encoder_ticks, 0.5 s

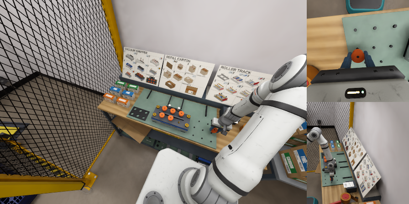R joints 11 37 126 -1 17 -16, 468 -79 850, 0 0 -100, -10 100 0, 37. Torso joints 549. Base. Camera -9 184 1574, 55 28 -79, 46 -89 0
2172,2468,3484,2041,2237,1867,37,549,0,0,2048

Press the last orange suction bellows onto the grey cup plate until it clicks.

2033,2344,3549,2042,2299,2004,27,549,0,0,2048
